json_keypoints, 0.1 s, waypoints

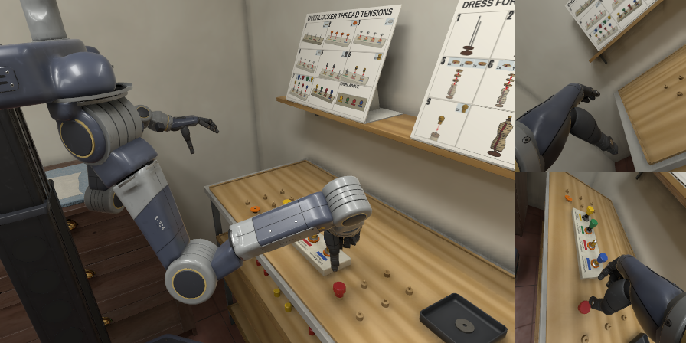R 474 -330 96, 0 0 -100, 59 81 0, 24, tips 15 20 125, 15 74 126, 6 43 74, -10 40 66, -22 39 60. L 399 350 201, 50 0 -87, -87 0 -50, 96, tips 15 12 123, 21 -106 124, 4 -106 125, -13 -107 122, -28 -104 102. Base. Camera 93 -819 589, 36 84 -41, 90 -43 -8
{"right": {"points": [474.0, -330.3, 215.9, 461.5, -347.9, 95.8, 487.4, -312.5, 95.9], "thumb": [15.3, 19.8, 124.6], "index": [15.3, 74.1, 125.8], "middle": [6.1, 43.1, 74.2], "ring": [-10.0, 40.2, 65.8], "little": [-21.6, 39.2, 59.7]}, "left": {"points": [338.9, 351.0, 305.5, 348.5, 350.6, 172.5, 449.0, 350.3, 230.4], "thumb": [15.0, 12.0, 123.1], "index": [21.1, -105.7, 124.2], "middle": [4.0, -106.2, 125.3], "ring": [-12.5, -106.9, 121.6], "little": [-28.2, -104.4, 102.2]}, "base": [0.0, 0.0, 0.000]}

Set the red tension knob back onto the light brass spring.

{"right": {"points": [463.7, -361.8, 194.8, 454.4, -381.6, 74.7, 473.6, -341.0, 74.9], "thumb": [15.4, 19.8, 124.6], "index": [15.3, 73.8, 125.8], "middle": [5.7, 43.3, 72.7], "ring": [-10.0, 39.6, 65.1], "little": [-21.3, 39.2, 59.7]}, "left": {"points": [339.8, 351.2, 305.8, 348.3, 351.2, 172.7, 449.3, 350.8, 229.8]}, "base": [-0.4, 0.0, 0.000]}
